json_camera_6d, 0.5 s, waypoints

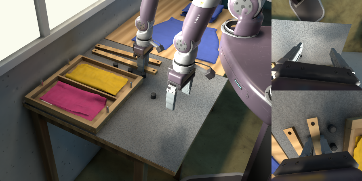R 32 -107 1454, -2 77 63, -49 54 -68, 26. L 145 25 1093, -3 77 63, -60 50 -63, 94. Base. Camera 849, 2 -77 -63
{"right": {"position": [0.032, -0.107, 1.454], "rotation": [0.872, 0.327, -0.365, -0.489, 0.544, -0.682], "gripper": 0.026}, "left": {"position": [0.145, 0.025, 1.093], "rotation": [0.802, 0.396, -0.446, -0.596, 0.496, -0.631], "gripper": 0.094}, "base": [0.000, 0.000, 0.000]}

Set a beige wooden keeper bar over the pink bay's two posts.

{"right": {"position": [0.024, -0.150, 1.399], "rotation": [0.872, 0.327, -0.365, -0.489, 0.544, -0.682], "gripper": 0.000}, "left": {"position": [0.145, 0.025, 1.092], "rotation": [0.802, 0.396, -0.446, -0.596, 0.496, -0.631], "gripper": 0.094}, "base": [0.000, 0.000, 0.000]}
